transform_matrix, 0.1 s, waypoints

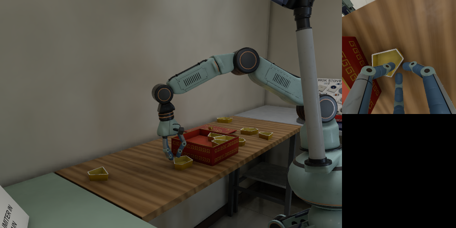R 343 473 55, -11 -12 -99, 70 69 -17, 20, tips 0 -18 146, 15 9 147, -15 9 146. Base. Camera -391 1294 447, 66 -73 -20, -74 -67 0
matrix: -0.702 0.703 -0.112 0.343 0.712 0.692 -0.122 0.473 -0.008 -0.166 -0.986 0.055; gripper: 0.020; thumb: 0.000 -0.018 0.146; index: 0.015 0.009 0.147; middle: -0.015 0.009 0.146
base: 0.000 0.000 0.000

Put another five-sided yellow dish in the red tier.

matrix: -0.714 0.690 -0.117 0.343 0.700 0.704 -0.118 0.473 0.001 -0.166 -0.986 0.040; gripper: 0.021; index: 0.015 0.009 0.146; middle: -0.016 0.009 0.147
